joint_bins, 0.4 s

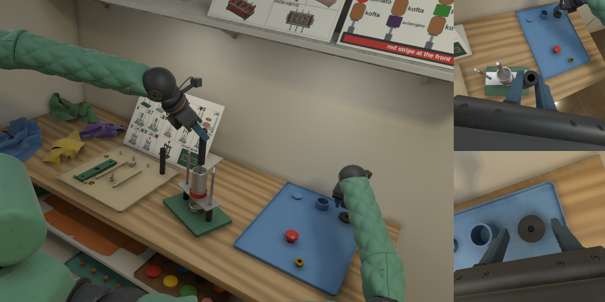R joints -33 97 39 90 79 -70 -146, 740 -827 58, 44 -23 -86, -46 -89 0, 73. L joints 142 10 -99 103 -64 48 40, 561 -306 352, 37 -53 -77, -82 -57 0, 21. Torso joints 384. Base. Camera -399 -463 843, 87 7 -48, 14 -98 11

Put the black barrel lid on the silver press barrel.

123 126 124 130 125 136 131 168 125 116 124 114 126 125 127 35 129 128 128 128
